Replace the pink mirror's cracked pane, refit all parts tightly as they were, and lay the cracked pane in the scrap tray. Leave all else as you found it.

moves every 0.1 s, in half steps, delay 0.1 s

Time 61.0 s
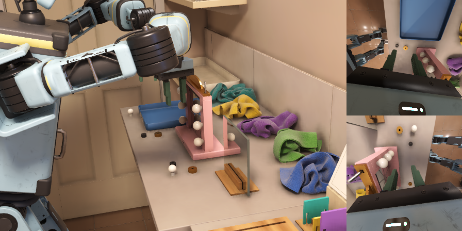C519 R497591566499600501406500466037e486538490 L473589630500600500600500490041e422534688

R535410575500516500500 L552444595500556500500e480500513
R540424586499514498500 L555474600502550499500e488508510
R542454594499512498500 L544500581502534499500e497512507
R542480597502512499500 L530512555502520499500
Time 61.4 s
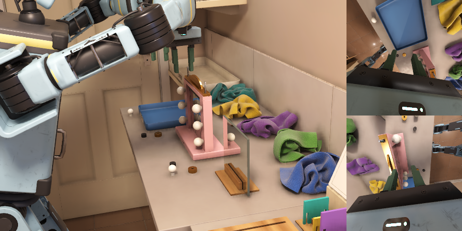C519 R506574584499600501403499476037e483531512 L484582650499600499590500456041e419535690

R533502576502508499500 L515512528
R525508551501504497500 L505502508502502499500
R515510524
R505506508
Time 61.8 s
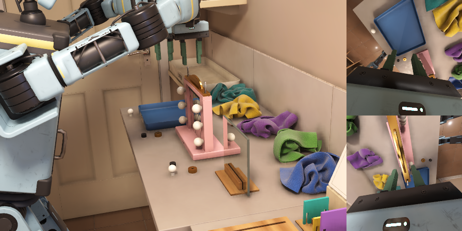C519 R511575596499600501402499480037e479533528 L486583654500600500588500453041e419537691

hold
hold
R500522500
R500542500
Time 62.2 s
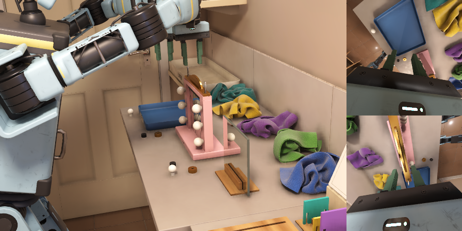C519 R511577597500600501402500480037e480534528 L486583654500600500588500453041e419536691

R499554498
R499554498
R497546499
R498534501
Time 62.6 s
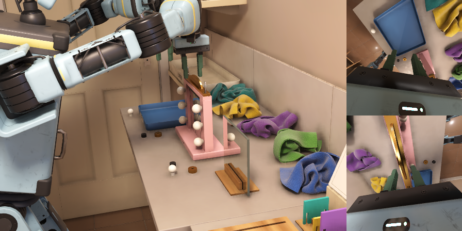C519 R511587596499600501402500481037e482538526 L486583654500600500588500453041e419537691

R500518500
hold
hold
R500500500500500500463
hold
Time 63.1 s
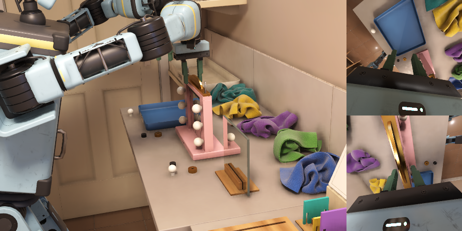C519 R511591597500600501402500481036e483541525 L486583654500600500588500453041e419537691

hold
R496500500
R494496499
R494480499
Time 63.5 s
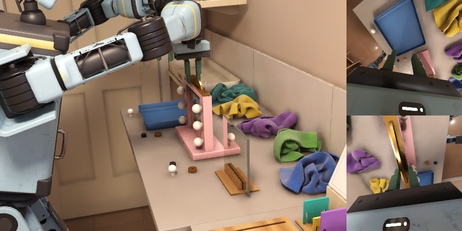C519 R511591597500600501402500481021e483541525 L486583654499600500588500453041e419537691

R496460500
R496446500
R492444498
R481442493
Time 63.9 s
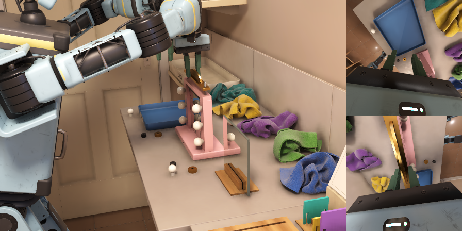C519 R511583596500600501402500481022e481536526 L486583654500600500588500453041e419536691

R464448485e493464478
R440472472e503470456
R416496460e510482437
R408528454e514496432
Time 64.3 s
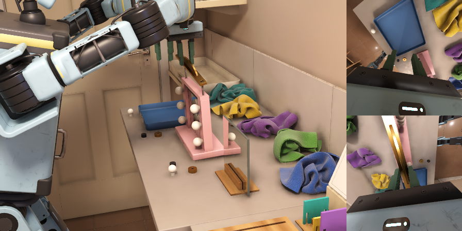C519 R502574593501600502402501478022e481530517 L486583654500600500588500453041e419536691

R410558448
R418586448498508504500
R427600459
R438610468
